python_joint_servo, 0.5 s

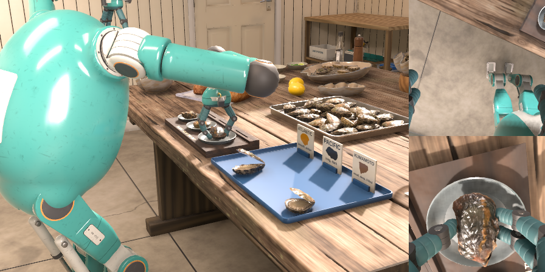R joints 70 69 -51 129 -102 93 104, 386 -205 50, 0 1 -100, -87 50 1, 38, tips 0 -28 145, 12 27 146, -12 27 146. L joints 120 96 -60 123 -57 106 -29, 356 280 330, 0 0 -100, 0 -100 0, 126, tips 0 75 145, 12 -74 147, -12 -74 147. Torso joints 410. Base. Camera -635 -1291 531, 63 71 -31, 74 -67 -4
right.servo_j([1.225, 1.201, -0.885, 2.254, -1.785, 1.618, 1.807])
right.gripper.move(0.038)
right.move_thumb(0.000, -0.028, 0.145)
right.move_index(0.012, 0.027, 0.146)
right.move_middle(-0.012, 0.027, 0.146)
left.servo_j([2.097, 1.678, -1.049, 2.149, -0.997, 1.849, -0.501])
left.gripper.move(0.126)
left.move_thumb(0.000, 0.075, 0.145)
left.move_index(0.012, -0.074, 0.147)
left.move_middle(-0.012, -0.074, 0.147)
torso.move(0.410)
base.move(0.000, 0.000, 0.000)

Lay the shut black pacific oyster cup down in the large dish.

right.servo_j([1.214, 1.197, -0.893, 2.249, -1.802, 1.608, 1.804])
right.gripper.move(0.045)
right.move_thumb(0.000, -0.032, 0.146)
right.move_index(0.012, 0.031, 0.147)
right.move_middle(-0.012, 0.031, 0.147)
